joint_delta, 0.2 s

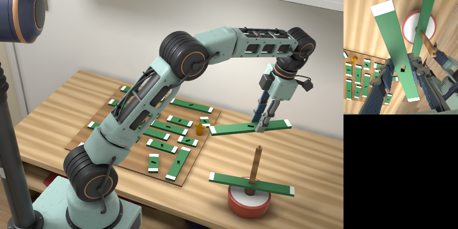R joints 37 38 -3 65 9 88 16, 476 -317 293, -6 20 -98, -84 -55 -6, 33. Torso joints 410. Base. Camera -582 -447 1105, 73 29 -61, 39 -92 4

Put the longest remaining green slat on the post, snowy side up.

R523504494483496516475490 B500500500
